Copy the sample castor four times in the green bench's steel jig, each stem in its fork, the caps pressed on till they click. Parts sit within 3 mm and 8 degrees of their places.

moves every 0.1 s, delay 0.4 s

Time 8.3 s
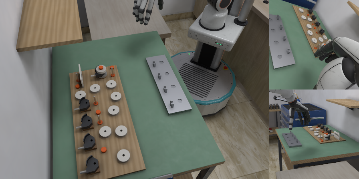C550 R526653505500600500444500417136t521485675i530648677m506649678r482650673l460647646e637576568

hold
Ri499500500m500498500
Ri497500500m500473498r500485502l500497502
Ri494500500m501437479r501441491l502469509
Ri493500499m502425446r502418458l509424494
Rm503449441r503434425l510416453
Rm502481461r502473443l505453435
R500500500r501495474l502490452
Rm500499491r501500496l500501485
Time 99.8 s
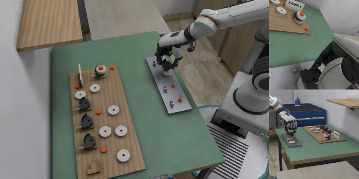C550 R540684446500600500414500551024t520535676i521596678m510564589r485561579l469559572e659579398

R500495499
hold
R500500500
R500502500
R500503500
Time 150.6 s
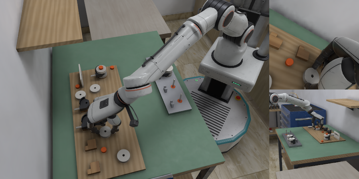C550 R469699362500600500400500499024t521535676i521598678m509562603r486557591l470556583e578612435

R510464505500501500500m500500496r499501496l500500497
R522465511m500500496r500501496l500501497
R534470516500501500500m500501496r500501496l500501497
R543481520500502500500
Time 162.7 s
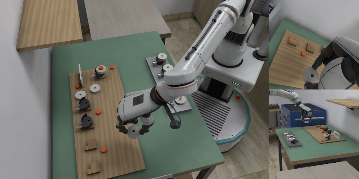C550 R500680354499600500400499507022t521536676i521598678m509563590r486559581l469559573e597597437

R530499546501501499500
R529499546
R530499546
R530499546501501498500
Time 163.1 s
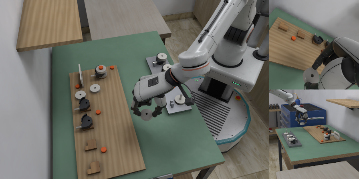C550 R514680373499600499400499508023t521536676i521598678m509563589r486561580l469559572e609584453

R529499546
R529499546
R528499544
R525500539502501499500
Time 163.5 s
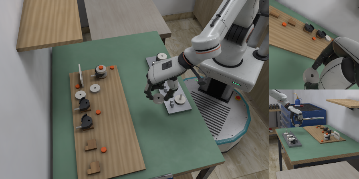C550 R527679393499600499400499508023t521536676i521598678m509563589r486561580l469559572e622577470

R521501533
R515503524
R509505515
R504504507
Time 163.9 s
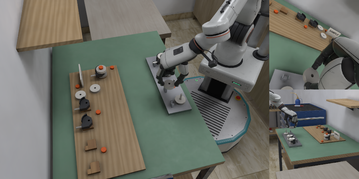C550 R540679412499600499400499509023t521536676i521598678m509563589r486561580l469559572e636576488

hold
hold
hold
hold
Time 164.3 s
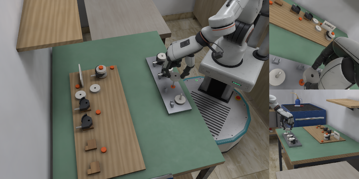C550 R548681423500600499400500510023t521536676i521598678m509563589r486561580l469559572e644578497

hold
hold
R500500500
hold
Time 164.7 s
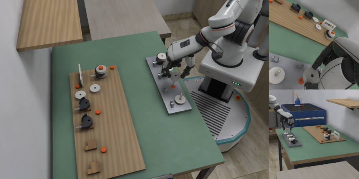C550 R548681423500600500400500510023t521536676i521598678m509563589r486561580l469559572e644578497

hold
R499505500
R498509500
R498509501
R498506502
R499504502
R500503500
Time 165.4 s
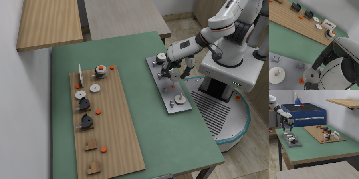C550 R548683423500600500400500510023t521536676i521598678m509563589r486561580l469559572e644578496

R500502500
hold
hold
hold
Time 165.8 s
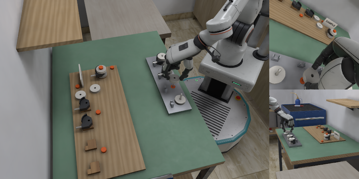C550 R547686424500600500400500510023t521536676i521598678m509563589r486561580l469559572e643578495

R500506500
R500513500
R501518500
R501518501
R500517501
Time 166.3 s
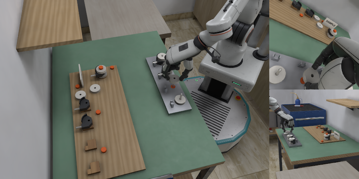C550 R547686424500600500400500510023t521536676i521598678m509563589r486561580l469559572e643578495

R500514500
R500510500
R500505500
R500502500
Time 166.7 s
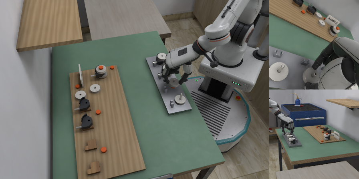C550 R547693424500600501400500510023t521536676i521598678m509563589r486561580l469559572e640577492

hold
hold
Rt500509498i501491498
Rt501500500i500499500
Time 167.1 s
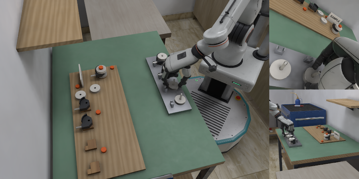C550 R547697423500600500400500510023t521536676i521598678m509563589r486561580l469559572e638577489

Rt500499500i500501500
R500500501t500499500i500502500
R500493501t500499500i500503500
R499483500t500498500i500503500
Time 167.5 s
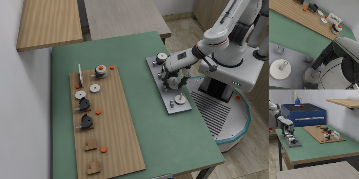C550 R547698423500600500400500510024t521535677i521598678m509563589r486561580l469559572e638577489

R498472499499501500500t500494500i500506500m500499506r500499502l501498504
R494466498i501505500m500498510r500497509l500498504
R481469490499502500500m500498510r500499507l501498508
R466477482499504500500m500500508r500499503l501498506
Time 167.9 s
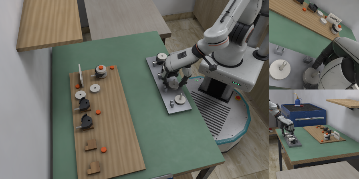C550 R547696424500600500400500510027t521533677i521601678m509564589r486561580l469559572e638577490

R457488477498505500500m500501506r500500503l500500504
R455496477498505501500l500500503
R455499477497506502500r500500503
R454500476497507502500m500500501r500500503l501500502
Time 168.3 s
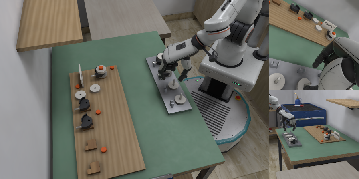C550 R542682421500600498401500512034t521528677i521606678m509561600r486559587l470556579e641577492

R455500476496507503500l501499502
R455500476496507503500r500499502
R454500477496507503500r500499502
R454500477496508503500
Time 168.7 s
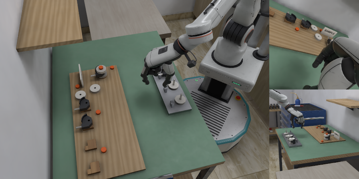C550 R522680410499600495402500521035t521527677i522606678m509562605r486558591l469556583e627576478

R455500477496508503500
R455500477496507503500
R455500476496507503500
R455499476496507503500
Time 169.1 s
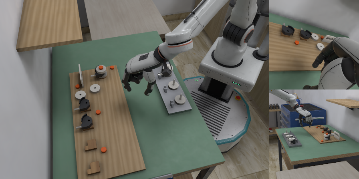C550 R501681400497600491405500531035t521527677i522606678m509562605r486557594l470555585e611580465

R455499476496507503500
R455500477496507503500
R456501477497506503500
R458503478497505503500
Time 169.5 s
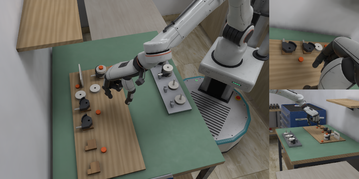C550 R481681390494599487409500542035t521527677i522606678m509562605r486557594l470555585e596589453

R464508481497504502500
R471512485498503502500
R482515490
R492514495499501502500
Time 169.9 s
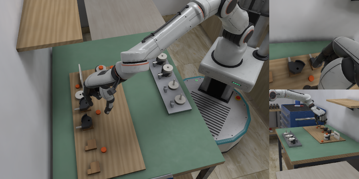C550 R461681380491598483414500550035t521527677i522606678m509562605r486557594l470555585e581603443

R497508499
hold
hold
hold
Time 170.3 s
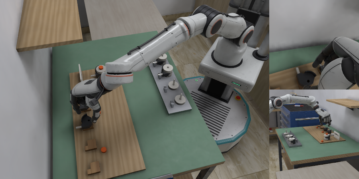C550 R450687374489598482415501553035t521527677i522606678m509562605r486557594l470555585e571620435

hold
hold
R502498500
hold
R502498501
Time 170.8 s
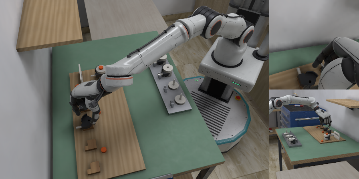C550 R450688374488598481416500554035t521527677i522606678m509562605r486557594l470555585e570621435

hold
hold
hold
R500504500500497500500
R500508500499495500500
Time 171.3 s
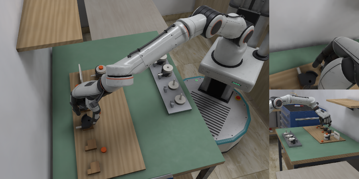C550 R450688374488598481416500554035t521527677i522606678m509562605r486557594l470555585e570621435

R500511501
R500512501
R500512501
R501509501
hold
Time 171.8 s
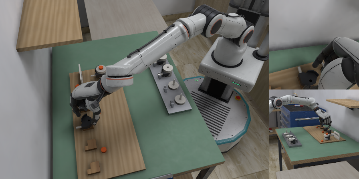C550 R450690374489598481414500551035t521527677i522606678m509562605r486557594l470555585e570620436

hold
hold
hold
Rt500503500i500497500
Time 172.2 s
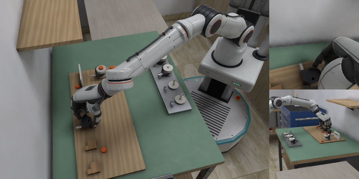C550 R450695374489597480413501550035t521527677i522606678m509562605r486557594l470555585e570620436

R501498500500499500500t500506500i500495500
Ri500495500
Rt500505500i500495500
Rt500504500i500495500
Rt500504500i500495500
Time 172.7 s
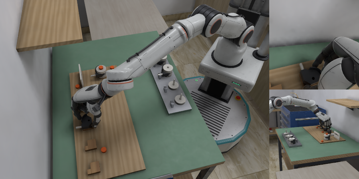C550 R450695374489597480413500550033t521529677i522604678m509562605r486557594l470555585e570620436

Rt500502499i500497499
Rt501509498i501490498m500500497r500500497l500501497
Rt501516496i502484496m500499495r500500496l501500496
Rt501519496i502482496r500500496l501501496
Rm500500495r500500496l501501496
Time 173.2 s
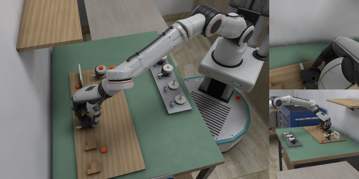C550 R450695374489597480413500549025t521534677i522599679m509562605r486557594l470555585e570620436

R501498501i502482496m500500495r500500496l501501496
R501491501m500500496r499501496l500501497
R501481501m500500496r499501496l500501497
R505470502500501500500m500500496r500501496l500501497
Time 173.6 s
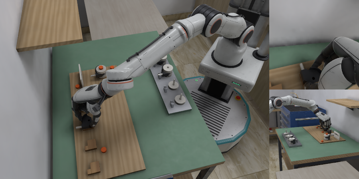C550 R450695374489597480413500549022t521536676i522597678m509561600r486557589l470556581e570620436

R512465504m500500496r500501496l500501497
R525465507t502518496m500501497l500501497
R538471511m500502498r499502498
R548482514
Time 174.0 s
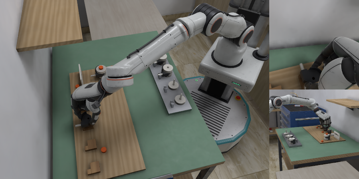C550 R450690374489597480413500550022t521536676i522597678m509562594r486558584l470558576e571619436

R552493515
R553499516501501499500m500501499r500502499l500501499
R553499516
R553499516
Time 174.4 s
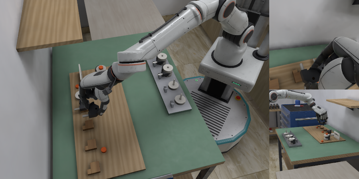C550 R462677377488597480413500550023t521536676i522597678m509563590r486559580l469559573e579606441

R552500516
R553500516
R553500516
R553500516501501499500
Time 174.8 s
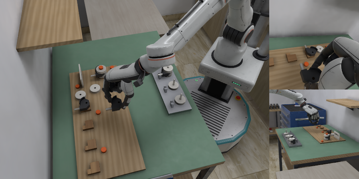C550 R485676383487597480414499551023t522536676i522597678m509564589r486561579l469560572e596590450

R552500516
R552500516
R552500516
R553500516
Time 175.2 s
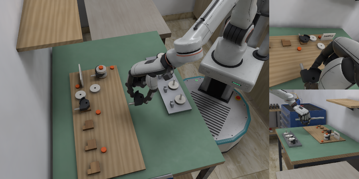C550 R508676390487597480414499551023t522536676i522597678m509564589r486561579l469560572e611581460

R550501515501501498500
R544503513
R536506510
R524510507
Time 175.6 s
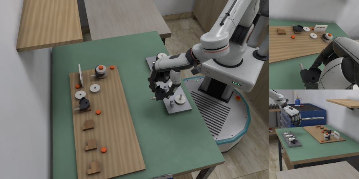C550 R530676396486597480414499552023t522536676i522597678m509564589r486561579l469560572e624577472

R514512505
R506508502
hold
hold
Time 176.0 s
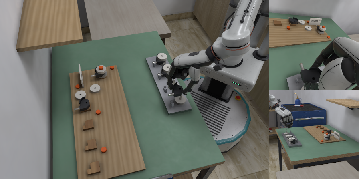C550 R548678401486597480415499553023t522536676i522597678m509564589r486561579l469560572e632576483

hold
hold
hold
R500500501
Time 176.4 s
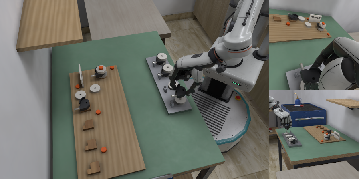C550 R551681401488597481415499553023t522536676i522597678m509564589r486561579l469560572e632576483

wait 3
R500504500500498500500
R500508501500497500500
R499509502
R499506502
R499504501
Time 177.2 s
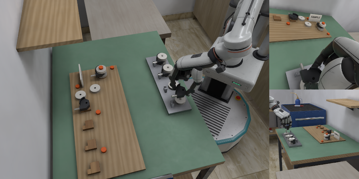C550 R551681401488597481415500553023t522536676i522597678m509564589r486561579l469560572e632576483

R500503501
R500502501
hold
hold
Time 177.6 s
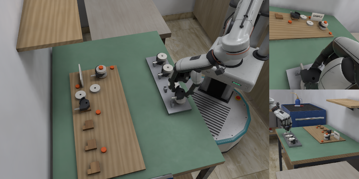C550 R550684402489597481414500550023t522536676i522597678m509564589r486561579l469560572e632576483

R500504500
R500509500
R500512501
R500512501
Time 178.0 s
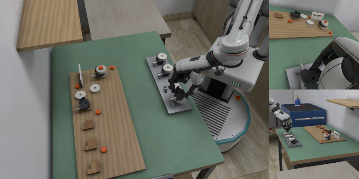C550 R550685402489597481414500550023t522536676i522597678m509564589r486561579l469560572e632576482

R500512501
R500510500
R500507501
R500504501
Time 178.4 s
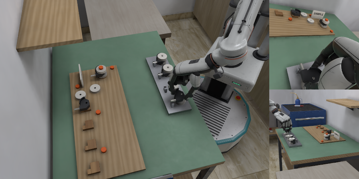C550 R550690402489597481414500550023t522536676i522597678m509564589r486561579l469560572e631576480

hold
hold
hold
Rt501509498i501491498
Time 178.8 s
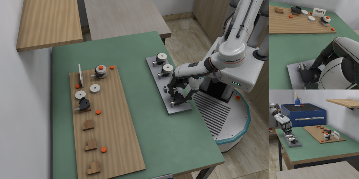C550 R550694402488597481414500550023t522536676i522597678m509564589r486561579l469560572e629576478

Rt499500500i500499500
Rt500499500i500501500
R500499500t500499500i500501500
R500492500t500498500i500502500
R499482500t500498500i500502500
R492474500t500494500i500506500m500498506r500497504l501498504
R481472500i500505500m500497510r500496505l500499505
R466478498m500498511r500498508l501497508
R454487497501501499500m500500508r500499505l500499505
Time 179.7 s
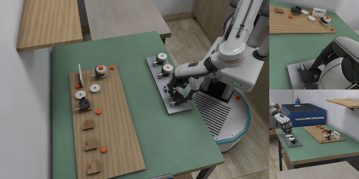C550 R550693402488597481414500550027t522533677i522600678m509564589r486561579l469560572e630576479

R447495496m500501505r500500503l500500504
R446498496501501500500m499500503r500500503l501500502
R446499497501501500500l501500502
R447500497501501501500m500500501r500500503
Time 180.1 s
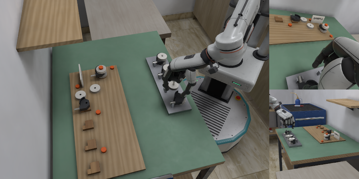C550 R542682401489597481413500550034t521528677i522605678m509561599r486558585l469558578e630576480

R447500497502501501500r500500503l500499502
R447500496
R446500496501501501500m500500501r500500502
R447500496501501501500l501499501
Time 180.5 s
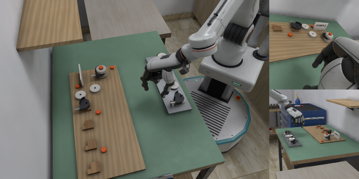C550 R519680400492598483414502551035t522527677i522606678m508561604r486558590l469557582e619578469

R447500496501501501500
R447500497501501501500
R446499497501501501500
R447499496
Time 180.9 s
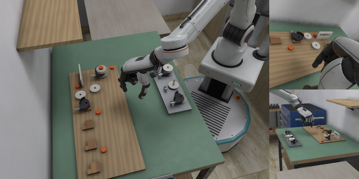C550 R496681399493599486415501552035t522527677i522606678m509562605r486557593l469556584e605583459

R447501496501501501500
R450504497
R457508497
R466512498500500502500
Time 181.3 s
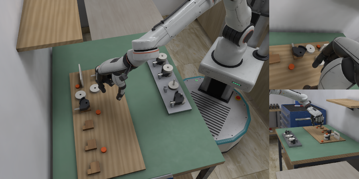C550 R472681398494599488415501553035t522527677i522606678m509562606r486557594l470555585e588594451

R479515497
R490515498
R497509499
hold
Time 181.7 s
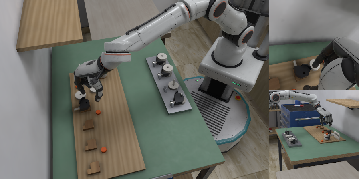C550 R451682397495599490416501554035t522527677i522606678m509562606r486557594l470555585e572610445

hold
hold
hold
hold
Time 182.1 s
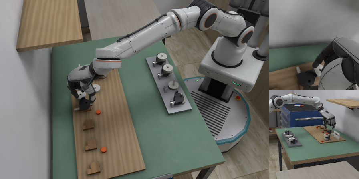C550 R444688397494599490416501554035t522527677i522606678m509562606r486557594l470555585e567618443

hold
R502498501
hold
hold
hold
